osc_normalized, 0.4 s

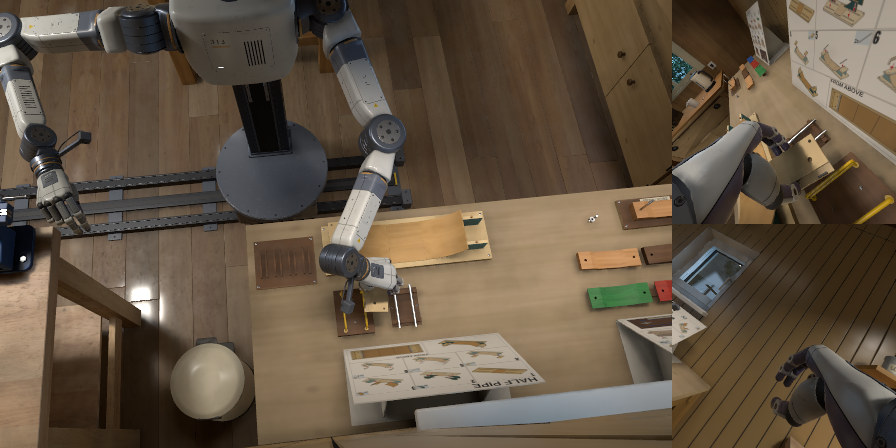R 538 -381 331, 73 29 -62, 57 22 79, 22, tips 15 28 124, 24 65 125, 6 65 125, -10 40 66, -22 39 59. L 704 285 115, 0 -1 -100, -12 -99 1, 47, tips 15 -15 124, 24 -77 125, 6 -78 125, -10 -43 56, -22 -42 51. Base. Camera 1039 123 1528, -35 5 -94, 11 99 1

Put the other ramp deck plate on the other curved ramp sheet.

[0.000, 0.000, 0.000, 0.000, 0.000, 0.000, 0.54, 0.000, 0.000, 0.000, 0.000, 0.000, 0.000, 0.000, 0.000, 0.000, 0.000, 0.000, 0.000, 0.000, 0.000, 0.000, -0.196, 0.405, 0.054, -0.074, 0.003, 0.048, 0.33, 0.000, 0.000, 0.000, 0.000, 0.000, 0.000, 0.000, 0.000, 0.000, 0.000, 0.000, 0.000, 0.000, 0.000, 0.000, 0.000, 0.000, 0.000]
